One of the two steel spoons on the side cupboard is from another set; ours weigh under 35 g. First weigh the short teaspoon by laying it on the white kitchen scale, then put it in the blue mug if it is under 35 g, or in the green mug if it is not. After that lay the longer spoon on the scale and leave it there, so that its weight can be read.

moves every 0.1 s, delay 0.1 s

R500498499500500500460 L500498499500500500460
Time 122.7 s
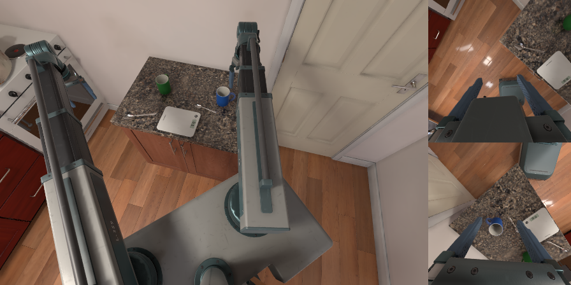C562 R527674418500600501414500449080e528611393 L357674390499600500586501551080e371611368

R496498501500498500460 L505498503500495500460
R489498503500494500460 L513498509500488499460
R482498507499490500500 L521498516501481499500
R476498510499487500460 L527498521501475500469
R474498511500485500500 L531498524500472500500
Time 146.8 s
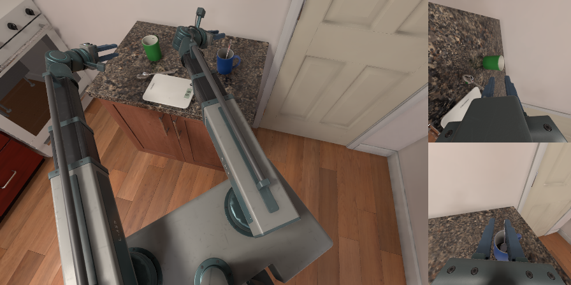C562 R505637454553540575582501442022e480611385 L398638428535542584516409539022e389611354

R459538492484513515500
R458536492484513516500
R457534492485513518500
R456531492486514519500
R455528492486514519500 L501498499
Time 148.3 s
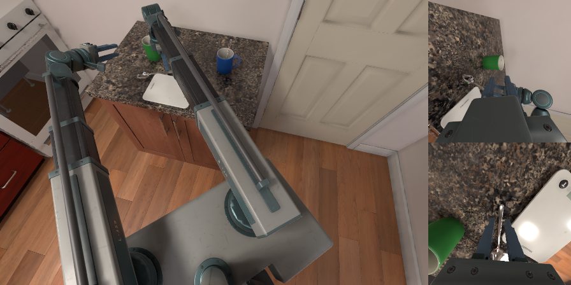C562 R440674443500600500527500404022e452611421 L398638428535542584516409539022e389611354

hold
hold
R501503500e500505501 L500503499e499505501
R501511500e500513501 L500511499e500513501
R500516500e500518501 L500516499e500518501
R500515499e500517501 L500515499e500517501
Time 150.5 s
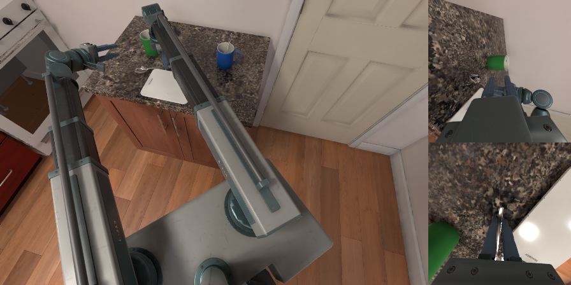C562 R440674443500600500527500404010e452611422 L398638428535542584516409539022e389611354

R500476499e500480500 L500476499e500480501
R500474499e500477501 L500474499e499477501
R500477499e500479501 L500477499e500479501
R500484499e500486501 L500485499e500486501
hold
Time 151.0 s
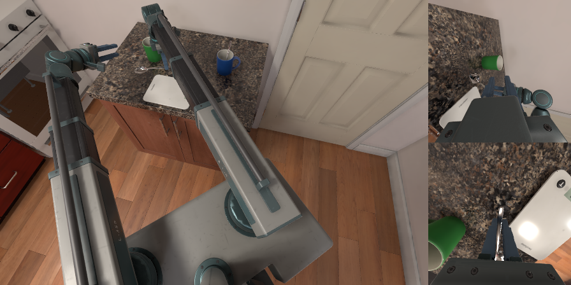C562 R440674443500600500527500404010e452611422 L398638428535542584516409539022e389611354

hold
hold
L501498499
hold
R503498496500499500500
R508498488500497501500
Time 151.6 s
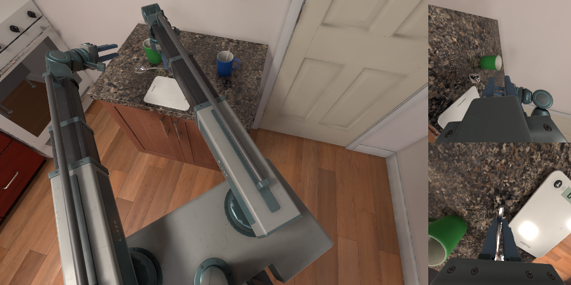C562 R440674443500600500527500404010e452611422 L398638428535542584516409539022e389611354

R515498478500494501500
R521498470500491501500
R524498465500490500500
R524498464500490500500
R522498467500490500500
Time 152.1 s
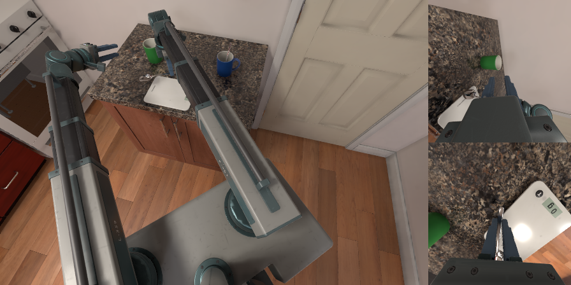C562 R449674431499600500539500408010e461611409 L398638428535542584516409539022e389611354

R517498475500492500500 L500498499
R511498484500495500500
R505498492
hold
hold
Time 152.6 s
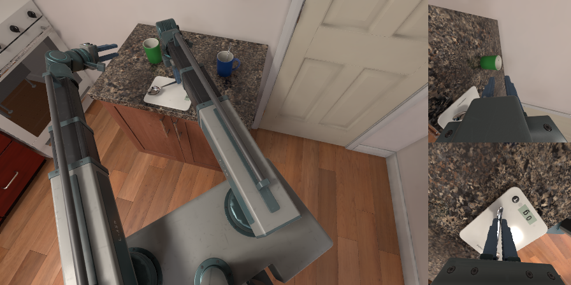C562 R456674420500600500550501413007e468611398 L398638428535542584516409539022e389611354

R500498499496500498500
R501497498492499496500
R502496498490498494500
R503494497488498493500
R503492497487498492500
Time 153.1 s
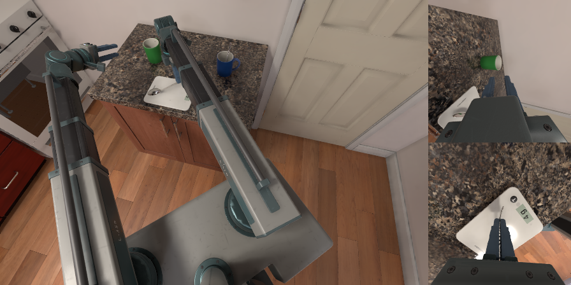C562 R457674420505599491551489415002e465611404 L398638428535542584516409539022e389611354

R503491497487498492500
R502491497490498494500
R501492498493499496500
R501495498
R501497499499500499500
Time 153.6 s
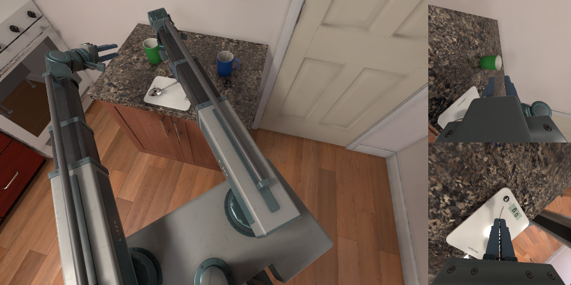C562 R458671419518594472551466421002e459611415 L398638428535542584516409539022e389611354

hold
hold
R500499499
R500504499e500505500 L500503499e500505501
R500512499e500513500 L500511499e500513501
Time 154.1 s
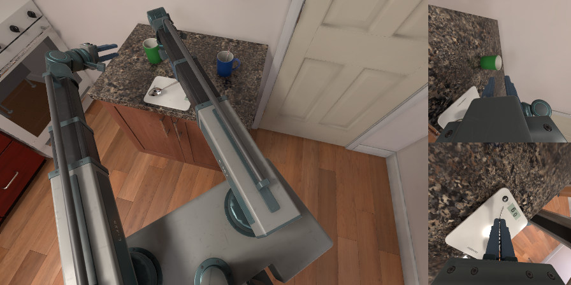C562 R458670419519594471551465421002e458611415 L398638428535542584516409539022e389611354

R500518499e500520500 L500518499e500520501
R500518499e500520501 L501518499e500520501
R500513499e500515501 L501513499e500515501
R501505499
L500499499
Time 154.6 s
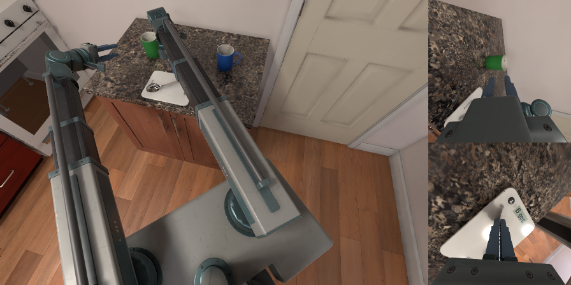C562 R458670419519594471551465421002e458611415 L398638428535542584516409539022e389611354

hold
hold
R501498500501500500520
hold
hold
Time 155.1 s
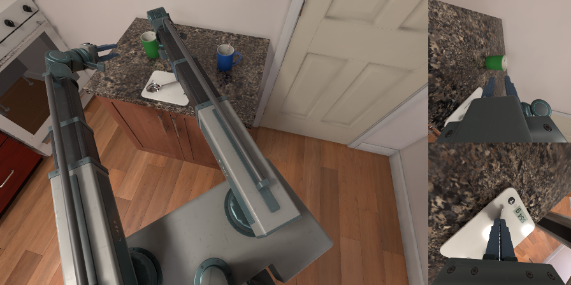C562 R458670419519594471551465421002e458611415 L398638428535542584516409539022e389611354

hold
R500498499
hold
hold
hold
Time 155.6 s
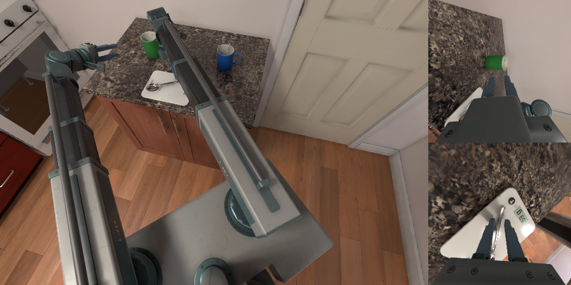C562 R458670419519594471551465421022e458611415 L398638428535542584516409539022e389611354

hold
hold
R501497499
R501493499e500495501 L500493499e500495501
R501486499e500488501 L500486499e500488501
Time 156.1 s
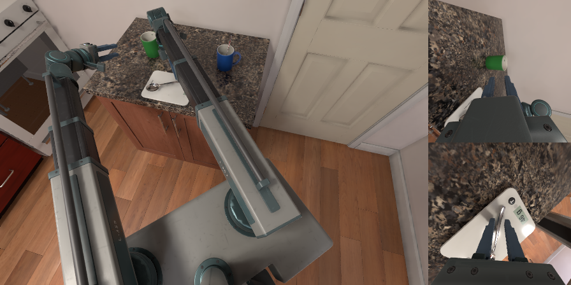C562 R458670419519594471551466421022e458611415 L398638428535542584516409539022e389611354

R500478499e500482502 L501479499e500482500
R500473499e499478503 L501473499e500478500
R500469499e497478505 L500468499e499478499
R500469499e498478504 L500470499e499478499
R500471499501500501500e499478503 L500473499e500478500
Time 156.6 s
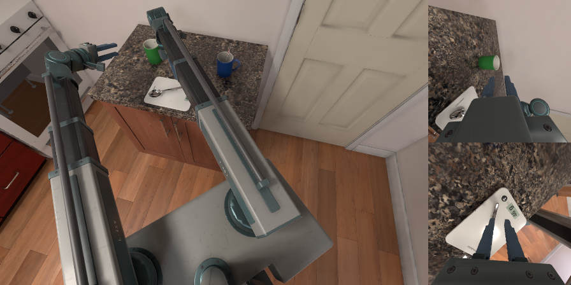C562 R458670419519593470550464421022e458611415 L398637428535541584516409538022e389611353

R501472499e500478501 L501474499e500478501
R501471499e500478502 L500473499e500478500
R500471499e499478501 L500474499e500478501
R500474499e500478500 L500477499e500478501
R500480499e502480497 L501482499e501480502
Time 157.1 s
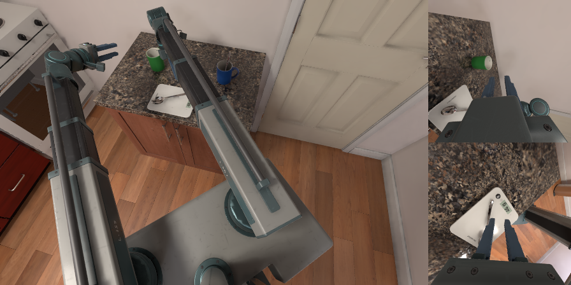C562 R458670419519593470550464422022e458611416 L398637428535541584515409538022e389611353

R501488499e501489499 L501489499e500489502
hold
hold
hold
hold
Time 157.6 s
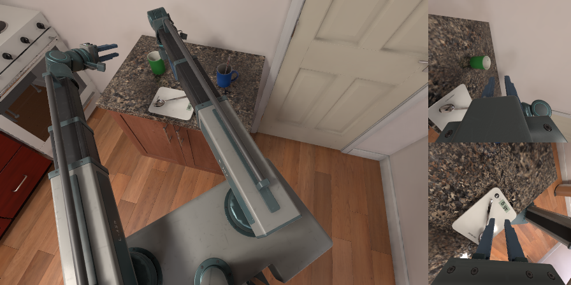C562 R458670419519594471551465421022e458611415 L398638428535542584516409539022e389611354

R500498499500500500522 L500498499500500500522
hold
hold
hold
hold
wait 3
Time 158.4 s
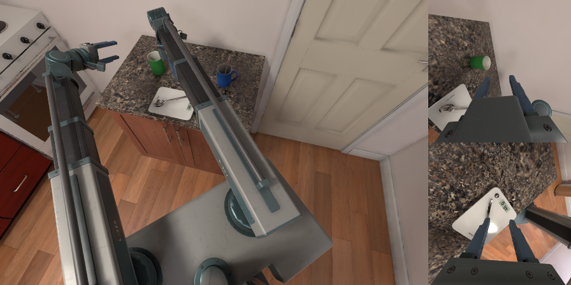C562 R458670419519594471551465421044e458611415 L398638428535542584516409539044e389611354

hold
hold
hold
hold
hold
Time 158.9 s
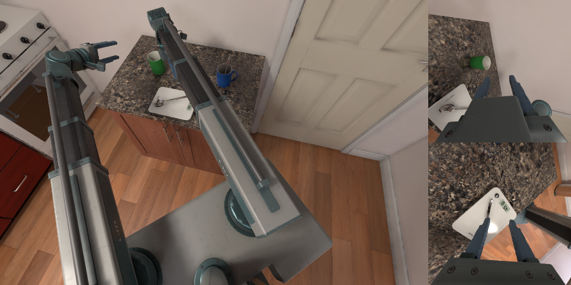C562 R458670419519594471551465421044e458611415 L398638428535542584516409539044e389611354

hold
hold
hold
hold
hold
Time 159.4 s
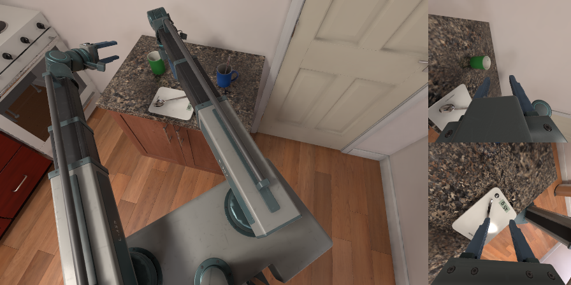C562 R458670419519594471551465421044e458611415 L398638428535542584516409539044e389611354

done
